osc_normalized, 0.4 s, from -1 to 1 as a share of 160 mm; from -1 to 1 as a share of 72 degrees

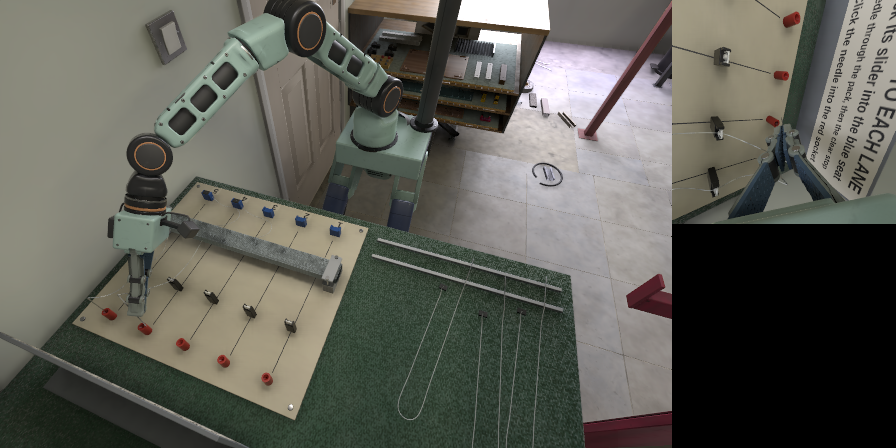R 760 -247 82, 65 0 -76, 68 45 58, 0. Base. Camera 873 201 644, -58 -23 -78, -35 94 -2

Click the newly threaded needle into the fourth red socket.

[0.037, 0.002, 0.018, -0.363, -0.002, 0.420, 1.00, 0.000, 0.000, 0.000]
